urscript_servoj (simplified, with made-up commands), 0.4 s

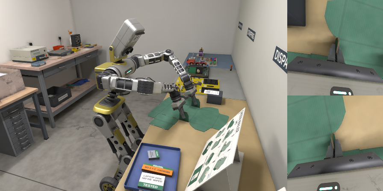R joints 95 13 -111 90 65 -71 97, 526 -34 857, 45 -9 -89, -20 -98 0, 3. L joints 102 39 -123 92 75 -44 51, 572 196 856, 46 -9 -88, -20 -98 0, 2. Torso joints 369. Base. Camera 700 -1183 1538, -34 84 -42, 93 37 -2
right: servoj([1.6504, 0.2283, -1.9406, 1.5732, 1.1405, -1.2378, 1.6918])
right: rq_move(249)
left: servoj([1.7785, 0.6861, -2.1485, 1.6130, 1.3086, -0.7678, 0.8961])
left: rq_move(249)
set_torso([0.369])
set_base([0.000, 0.000, 0.0000])

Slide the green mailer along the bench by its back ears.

right: servoj([1.6392, 0.2446, -1.9447, 1.5376, 1.1371, -1.2037, 1.6345])
right: rq_move(255)
left: servoj([1.7608, 0.6455, -2.1443, 1.5658, 1.3144, -0.7654, 0.9120])
left: rq_move(254)
set_torso([0.373])
